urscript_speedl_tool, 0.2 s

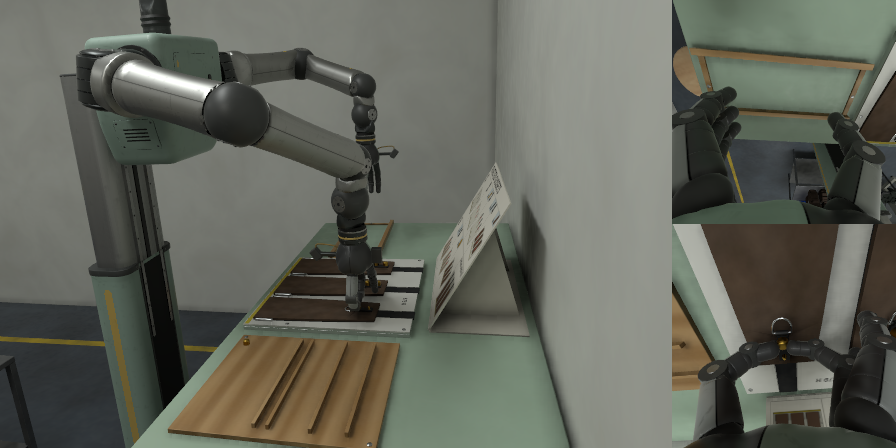R 16 483 1040, 1 100 2, 23 -2 97, 7, tips 0 -14 129, 23 85 141, 0 10 130, -23 87 141. L 74 360 1576, 0 100 -1, -22 -1 -98, 105, tips 0 62 145, 23 -60 147, 0 -61 146, -23 -61 146. Base. Camera 505, -2 28 96, 100 6 0

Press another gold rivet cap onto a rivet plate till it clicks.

speedl(in_tool([0.002, -0.003, 0.014, 0.00, 0.00, 0.00]), a=5) # right
rq_move(255) # right
set_thumb([0.000, 0.000, 0.000]) # right
set_index([0.000, -0.014, 0.007]) # right
set_middle([0.000, 0.000, 0.000]) # right
set_ring([0.000, -0.012, 0.005]) # right
speedl(in_tool([-0.002, 0.000, -0.001, 0.00, 0.00, 0.00]), a=5) # left
rq_move(42) # left
set_thumb([0.000, 0.000, 0.000]) # left
set_index([0.000, 0.000, 0.000]) # left
set_middle([0.000, 0.000, 0.000]) # left
set_ring([0.000, 0.000, 0.000]) # left
set_base([0.000, 0.000, 0.00])
